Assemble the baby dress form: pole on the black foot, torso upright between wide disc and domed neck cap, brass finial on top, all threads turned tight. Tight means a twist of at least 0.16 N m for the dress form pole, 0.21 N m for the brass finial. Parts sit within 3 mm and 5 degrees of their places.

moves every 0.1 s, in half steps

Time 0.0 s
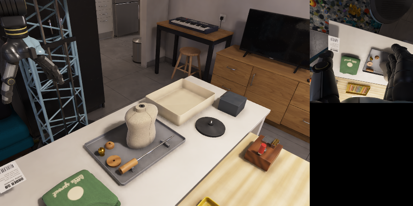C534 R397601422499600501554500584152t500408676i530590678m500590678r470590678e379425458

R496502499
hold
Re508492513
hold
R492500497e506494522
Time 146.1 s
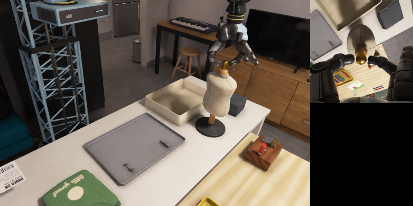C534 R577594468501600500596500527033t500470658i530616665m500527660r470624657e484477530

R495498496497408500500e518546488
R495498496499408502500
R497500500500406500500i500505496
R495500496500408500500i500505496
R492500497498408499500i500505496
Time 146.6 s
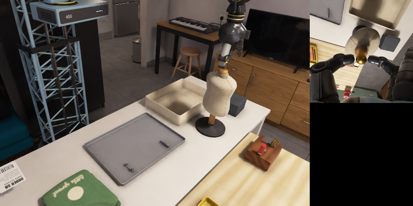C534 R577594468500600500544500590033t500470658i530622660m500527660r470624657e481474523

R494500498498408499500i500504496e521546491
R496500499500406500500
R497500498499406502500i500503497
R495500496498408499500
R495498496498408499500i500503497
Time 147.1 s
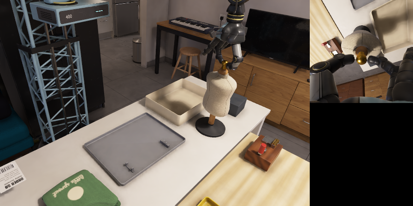C534 R577594468501600499461501592033t500470658i530622660m500527660r470624657e477472517

R494498498500408500500i500504496e524552490
R494502498500420500500
R496502499500444500500
R495500496500464500500
R495500496500472500500
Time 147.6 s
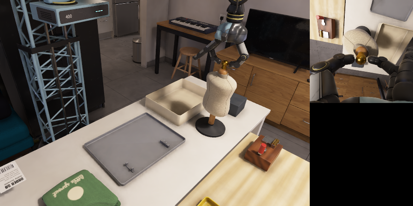C534 R577593468500600500420501559033t500470658i530621660m500527660r470624657e475471512

R496502499500474500500e521554481
R494502501500474500500e510556455
R494502495500474500500
R492502494501474498500
R497500498501474498500
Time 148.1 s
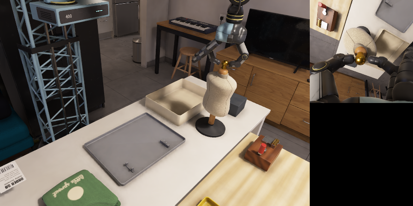C534 R576594468500600499407501536033t500470658i530621660m500527660r470624657e469473498

R498498496501482498500
hold
hold
hold
hold
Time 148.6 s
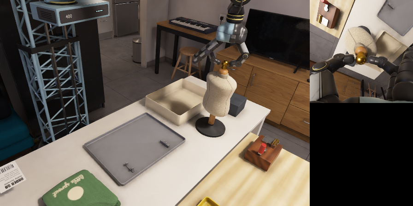C534 R577594468501600500405501531033t500470658i530621660m500527660r470624657e465476490

hold
hold
R496498499
hold
R495500496
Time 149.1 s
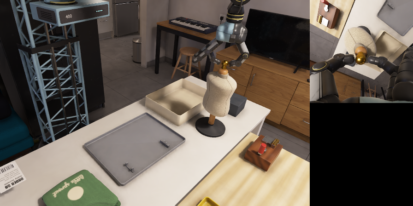C534 R577593468501600500405501531033t500470658i530621660m500527660r470624657e465475490

hold
hold
R497502500t500503500i500503497m500497500
Rt500505500m500495500
R496502499m500495500
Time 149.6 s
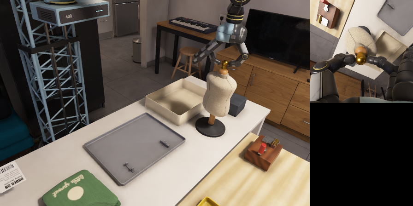C534 R577594468501600500405501531027t500473658i530620661m500524660r470624657e465476490

Rt500501500i500504496m500495500
Rt500498500m500495500
Rt500500499i500504496m500498499
Rt500504498i500501499m500495497r500497502
R497502498500508500500t500507497i500497502m500491495r500493506
R498502499500538500500t500507497i500494504r500492506
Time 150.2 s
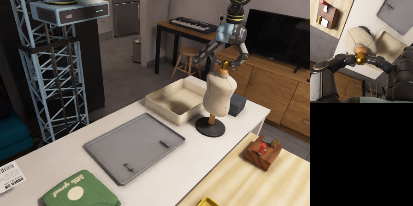C534 R577594468500600500407501536023t500474657i530615665m500520659r470620661e465476491

R497500500500572500500t500508498i500494504m500489496r500492506
R497500500501590498500t500507498i500497502m500489496r500492506
R496500499503594500500i500499500r500492505
R497500498503594500500m500489495r500492505
R497500498502594501500r500492505
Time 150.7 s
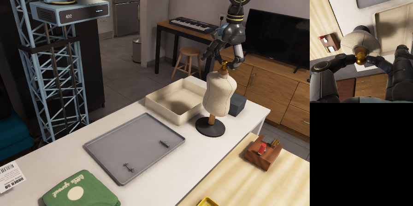C534 R577594468500600500462500592022t500475657i530603673m500520660r470608669e468474496

R497500498500592500500i500504497r500492505
R497500498500592500500r500492505
R497500498501594498500r500493504
R497500498501594498500
R497500498503592500500
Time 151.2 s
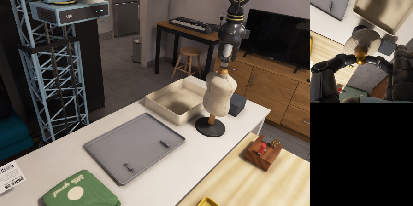C534 R577594468501600500536500593022t500475657i530602674m500520660r470598675e471472503

R495500496502592501500
R495502496502594501500
R497500498500594500500
R497500498501592498500
R495500496501592498500
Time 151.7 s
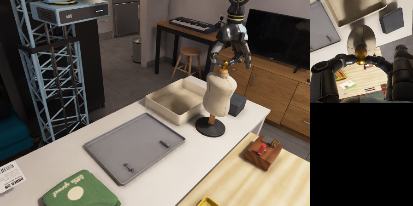C534 R577594468500600500596500527022t500475657i530602674m500521660r470598675e475472510

R495500496501594498500
R495502496503594500500
R495500496503594500500
R494500495500592500500
R494500498500592500500
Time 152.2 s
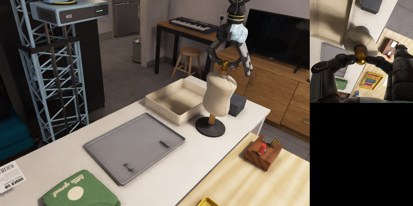C534 R577594468500600499584500446022t500475657i530602674m500521660r470598675e478473517

R494500498501594498500
R494500495501594498500
R492500497501594498500
R494502498503592500500
R494500498503592500500
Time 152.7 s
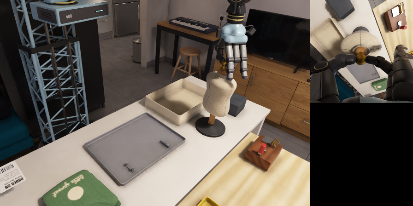C534 R577594468500600500515500401022t500475657i530602674m500521660r470598675e481474523

R494500498501594498500
R494502498500594500500
R494500498500594500500
R494500498501592498500
R493500500501592498500e540566534
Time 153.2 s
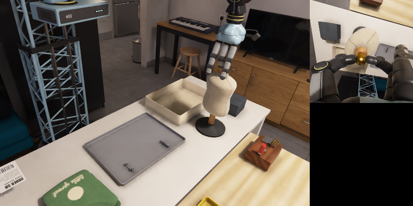C534 R577594468500600500436500423022t500475657i530602674m500520660r470598675e484476529

R494500498501594498500
R496502499500592500500
R496500499501590498500
R496500499501590498500
R496500499503590500500
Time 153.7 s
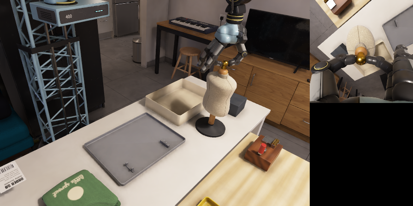C534 R577594468500600500400500496022t500475657i530602674m500520660r470598675e487480536

R496500499502590501500
R497500498500578500500
R496500499500546500500
R496500499501520498500
R497500498501508498500
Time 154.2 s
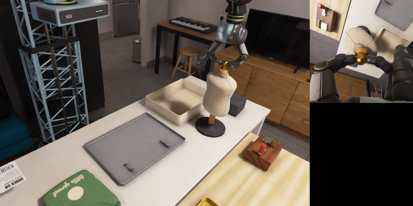C534 R577594468500600500409500542022t500475657i530602674m500520660r470598675e489483539

R497500498498506499500
R497500498498506499500
R497500498500508500500
R497500498500508500500
R497500498500508500500
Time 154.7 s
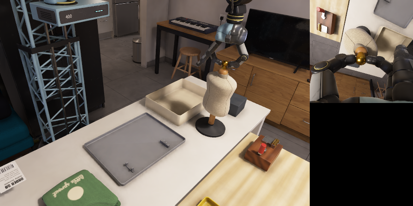C534 R577594468500600500412500548022t500475657i530602674m500520660r470598675e489483539

R496500499500508500500
R497500498501508498500
R497500498501508498500
R497500498500508500500
R497500498500508500500
